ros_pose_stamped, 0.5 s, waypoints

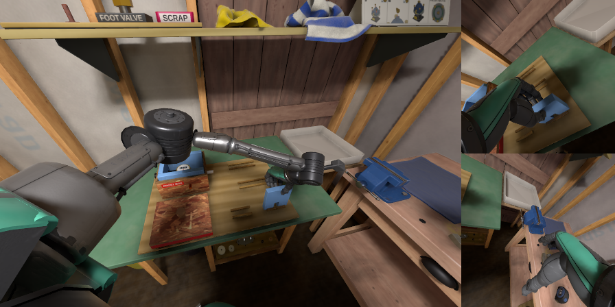R 397 -417 275, 0 0 -100, 100 0 0, 96, tips 15 -12 123, 21 106 124, 4 106 125, -13 107 122, -28 104 102. L 496 -4 121, -1 0 -100, -83 -55 1, 17, tips 15 -31 125, 21 -63 125, 4 -63 125, -12 -64 122, -27 -65 110. Base. Camera 92 31 569, 73 29 -62, 36 -93 -1
right_pose: {position: {x: 0.3973, y: -0.4168, z: 0.2745}, orientation: {x: -0.707, y: -0.707, z: 0.000, w: 0.001}}
right_gripper: {position: 0.0960}
right_thumb: {thumb_x: 0.0150, thumb_y: -0.0120, thumb_z: 0.1231}
right_index: {index_x: 0.0211, index_y: 0.1057, index_z: 0.1242}
right_middle: {middle_x: 0.0040, middle_y: 0.1063, middle_z: 0.1253}
right_ring: {ring_x: -0.0125, ring_y: 0.1067, ring_z: 0.1216}
right_little: {little_x: -0.0281, little_y: 0.1044, little_z: 0.1022}
left_pose: {position: {x: 0.4959, y: -0.0043, z: 0.1214}, orientation: {x: 0.881, y: -0.474, z: -0.003, w: 0.004}}
left_gripper: {position: 0.0172}
left_thumb: {thumb_x: 0.0147, thumb_y: -0.0307, thumb_z: 0.1246}
left_index: {index_x: 0.0213, index_y: -0.0629, index_z: 0.1255}
left_middle: {middle_x: 0.0038, middle_y: -0.0628, middle_z: 0.1254}
left_ring: {ring_x: -0.0121, ring_y: -0.0638, ring_z: 0.1220}
left_little: {little_x: -0.0273, little_y: -0.0650, little_z: 0.1097}
base: {forward: 0.0000, left: 0.0000, turn_left: 0.000}

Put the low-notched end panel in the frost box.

right_pose: {position: {x: 0.3973, y: -0.4167, z: 0.2746}, orientation: {x: -0.707, y: -0.707, z: 0.000, w: 0.001}}
left_pose: {position: {x: 0.4958, y: -0.0042, z: 0.1161}, orientation: {x: 0.881, y: -0.474, z: -0.001, w: 0.001}}
left_gripper: {position: 0.0000}
left_thumb: {thumb_x: 0.0173, thumb_y: -0.0563, thumb_z: 0.1144}
left_index: {index_x: 0.0207, index_y: -0.0492, index_z: 0.1200}
left_middle: {middle_x: 0.0047, middle_y: -0.0556, middle_z: 0.1221}
left_ring: {ring_x: -0.0124, ring_y: -0.0564, ring_z: 0.1201}
left_little: {little_x: -0.0273, little_y: -0.0610, little_z: 0.1097}
base: {forward: 0.0000, left: 0.0001, turn_left: 0.000}
